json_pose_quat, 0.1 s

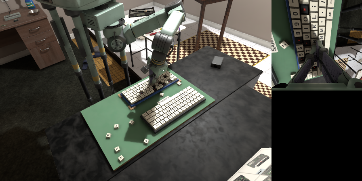R 549 -86 54, -26 8 -96, -92 28 28, 0. Base. Camera 949 -620 635, -51 51 -69, 77 63 -10
{"arm": {"position": [0.549, -0.086, 0.054], "rotation": [0.083, 0.589, -0.796, -0.112], "gripper": 0.000}, "base": [0.000, 0.000, 0.000]}

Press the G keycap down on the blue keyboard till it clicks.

{"arm": {"position": [0.548, -0.086, 0.041]}}
